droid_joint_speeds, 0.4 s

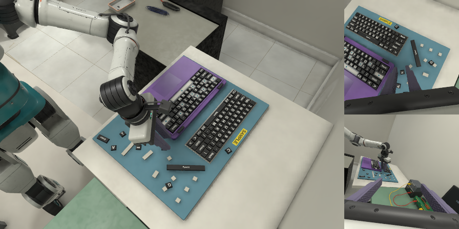R joints 6 28 28 129 -85 80 -50, 432 -206 1117, 54 82 -19, 83 -48 29, 128. L joints 58 41 -54 100 -132 103 78, 544 284 919, 28 20 -94, 58 -81 0, 27. Torso joints 381. Base. Camera 747 79 1559, -33 39 -86, 79 62 -2

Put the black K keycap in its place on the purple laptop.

[0.00, 0.00, 0.00, 0.00, 0.00, 0.00, 0.00, 0.00, -0.09, 0.00, -0.03, 0.00, -0.08, -0.07, 0.10, 0.79, 0.000, 0.000, 0.000, 0.000]
